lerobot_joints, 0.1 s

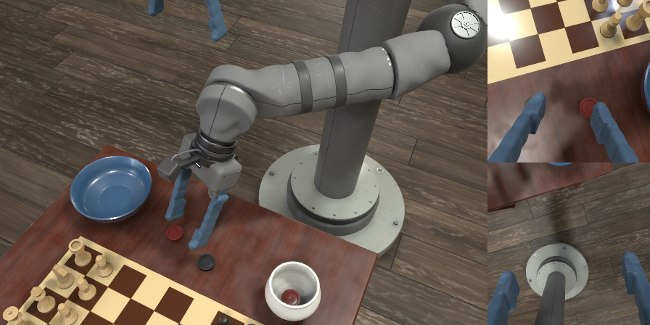R joints 94 37 -89 104 131 -114 100, 509 -146 278, 0 0 -100, 7 -100 0, 124. L joints 64 7 -72 53 71 -77 53, 734 32 66, 38 -10 -92, -25 -97 0, 56. Camera 1019 373 746, -51 -39 -76, -61 79 0
{"right_j1.pos": 94.0, "right_j2.pos": 37.4, "right_j3.pos": -88.5, "right_j4.pos": 104.1, "right_j5.pos": 131.5, "right_j6.pos": -113.8, "right_j7.pos": 100.1, "right_grip.pos": 100, "left_j1.pos": 64.3, "left_j2.pos": 7.3, "left_j3.pos": -71.5, "left_j4.pos": 52.6, "left_j5.pos": 70.9, "left_j6.pos": -77.0, "left_j7.pos": 52.8, "left_grip.pos": 45}

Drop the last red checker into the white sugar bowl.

{"right_j1.pos": 93.9, "right_j2.pos": 37.5, "right_j3.pos": -88.5, "right_j4.pos": 104.1, "right_j5.pos": 131.5, "right_j6.pos": -113.8, "right_j7.pos": 100.1, "right_grip.pos": 100, "left_j1.pos": 63.3, "left_j2.pos": 3.0, "left_j3.pos": -72.5, "left_j4.pos": 48.0, "left_j5.pos": 66.2, "left_j6.pos": -71.5, "left_j7.pos": 52.1, "left_grip.pos": 45}
